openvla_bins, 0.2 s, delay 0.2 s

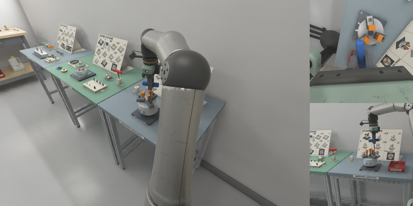R -20 -83 728, 0 79 61, 25 -59 77, 17. Camera 606, 0 -79 -61

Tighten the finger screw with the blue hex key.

128 127 128 128 62 76 18
